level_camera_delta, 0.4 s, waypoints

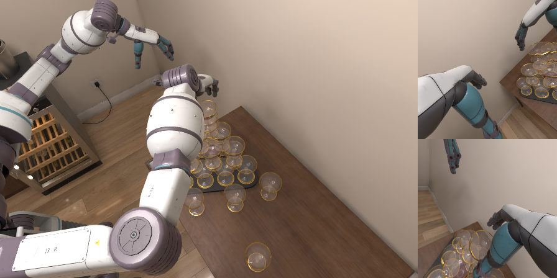R -102 757 700, 1 100 0, 45 0 89, 110, tips 22 -7 153, 30 123 155, 6 123 155. L -306 717 926, 0 100 0, -96 0 -29, 119, tips 21 13 152, 30 -130 154, 6 -130 154. Camera 1123, -9 81 58, 99 11 0

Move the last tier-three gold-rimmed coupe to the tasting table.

R502530501500500500501t500500500i500500500 L500500500
